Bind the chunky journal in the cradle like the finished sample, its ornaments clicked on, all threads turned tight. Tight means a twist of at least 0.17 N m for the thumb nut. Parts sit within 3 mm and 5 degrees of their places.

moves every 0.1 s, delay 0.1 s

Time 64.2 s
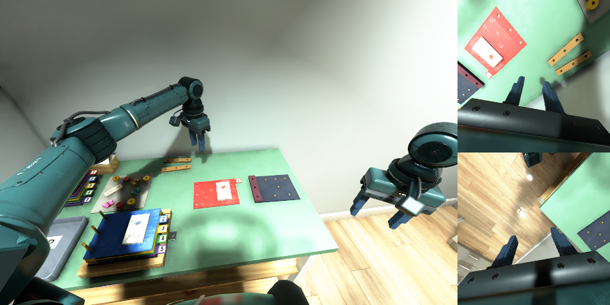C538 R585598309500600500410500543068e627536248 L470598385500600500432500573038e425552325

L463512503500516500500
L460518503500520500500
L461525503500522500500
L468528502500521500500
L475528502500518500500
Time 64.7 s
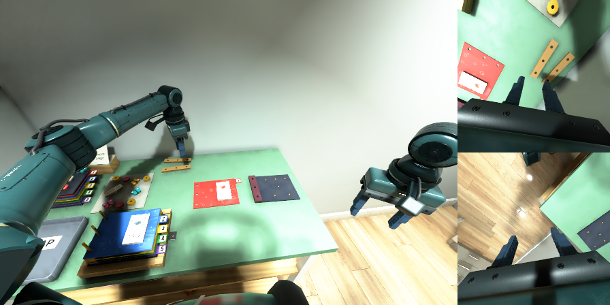C538 R585598309500600500410500543068e628536248 L451606386500600500458500591038e415555321

L484523501500514500500
L491516501500509500500
L496508500
L499502500500502500500
hold
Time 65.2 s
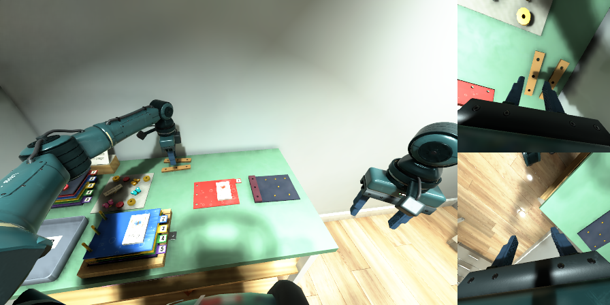C538 R585598309500600500410500543068e628536248 L443616387500600500479500598038e412559319

hold
L502508500501501500500
L502517500
L502521500500502500500
L501519500
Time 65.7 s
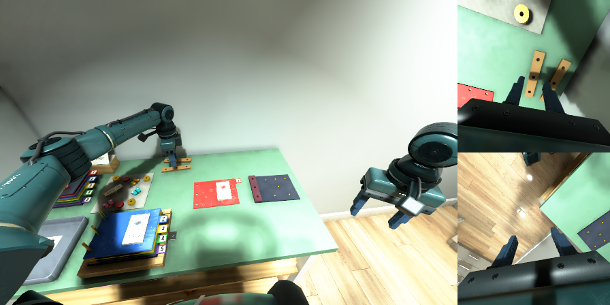C538 R585598309500600500410500543068e628536248 L444621387500600501481499598038e413561319

L501516500e503503501
L500514500500500500471
L500508501
hold
hold
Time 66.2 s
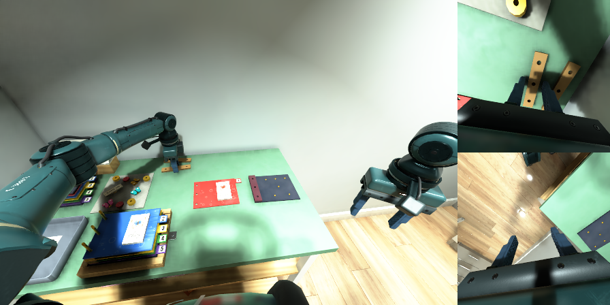C538 R585597309500600500410500543068e628536248 L444627387500600500482500598025e414562319

hold
hold
L500498500
L500492499
L500483499
L499473496500496500500
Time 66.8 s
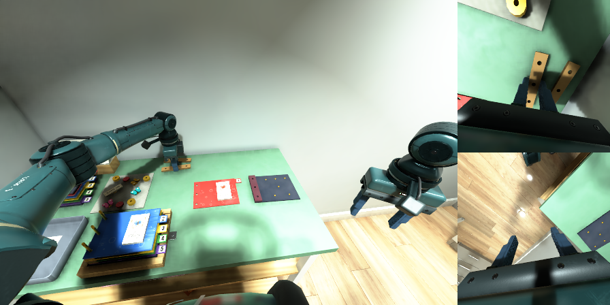C538 R585597309500600500410500543068e628536248 L444625387500600500482500598021e413561319

L497465491500491500500
L494462481500483500500
L492464472499476500500
L490470464499473500500
L489476458499473500500
